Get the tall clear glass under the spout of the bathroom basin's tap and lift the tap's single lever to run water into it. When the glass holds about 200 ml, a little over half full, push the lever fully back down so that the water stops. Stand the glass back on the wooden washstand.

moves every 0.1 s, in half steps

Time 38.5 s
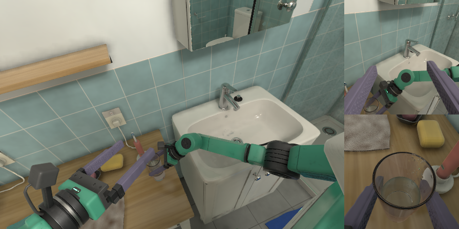C545 R454668339423564497495500600069e564618311 L469577304546526585589482458080e460615209

R504496499
R510492500
R518486501e514504499
R535472500
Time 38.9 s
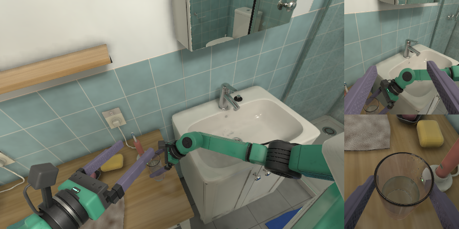C545 R455667340423564497495500600080e566618311 L469577304546526585589482458080e460615209

R549458501
R563450501
R569442502
R565446501
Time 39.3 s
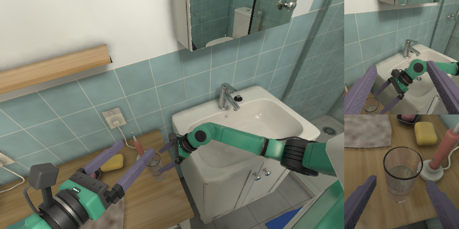C545 R468656340423564497496499600080e580619313 L469577304546526585589482458080e460615209

R553454499
R537468498
R522480500
R510490500
